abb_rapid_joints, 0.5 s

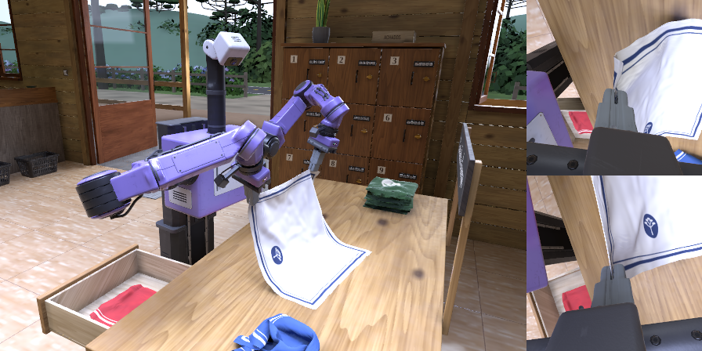R joints 99 69 105 127 -14 -109 14, 327 -151 1058, -23 42 -88, 97 0 -26, 2. L joints 170 51 33 125 1 -106 157, 318 206 1072, -25 -11 -96, 95 -23 -22, 2. Torso joints 696. Base. Camera 910 -903 1414, -56 77 -29, 80 60 2
T_ROB_R: MoveAbsJ [99.4,68.7,104.6,127.4,-13.5,-109.2,13.6], vmax, fine, tool0;
T_ROB_R: g_MoveTo 1.8;
T_ROB_L: MoveAbsJ [170.0,50.9,33.2,125.4,0.7,-106.0,157.2], vmax, fine, tool0;
T_ROB_L: g_MoveTo 1.7;
Set_torso [695.7];
Set_base [0.0,0.0,0.0];

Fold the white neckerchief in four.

T_ROB_R: MoveAbsJ [96.4,74.2,102.8,135.5,-11.0,-106.4,14.4], vmax, fine, tool0;
T_ROB_R: g_MoveTo 0.0;
T_ROB_L: MoveAbsJ [169.8,56.2,31.5,133.4,2.9,-107.9,162.8], vmax, fine, tool0;
T_ROB_L: g_MoveTo 0.0;
Set_base [0.2,0.0,0.0];
